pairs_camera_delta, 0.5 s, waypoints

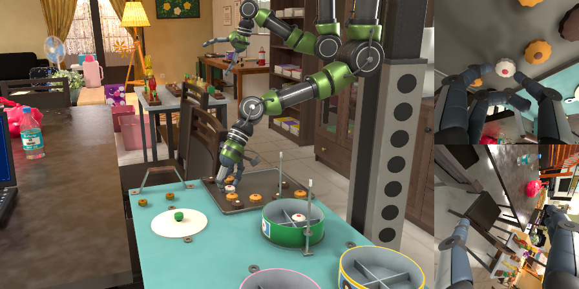R -2 -364 1559, -77 54 33, -61 -78 -14, 126, tips 0 -75 146, 12 74 147, -12 74 147. L 28 123 1112, -14 87 47, -55 33 -77, 9, tips 0 21 145, 12 -32 147, -12 22 98. Base. Camera 1288, -3 -95 -31

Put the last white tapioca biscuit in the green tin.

R: position x=+0 y=+0 z=+0 index index_x=+0 index_y=+0 index_z=+0 middle middle_x=+0 middle_y=+0 middle_z=+0 | L: position x=+0 y=+0 z=+0 grip=-5 thumb thumb_x=+0 thumb_y=+0 thumb_z=+0 index index_x=+0 index_y=+10 index_z=+0 middle middle_x=+0 middle_y=+0 middle_z=+0 | base forward=+0 left=+0 turn_left=+0.0
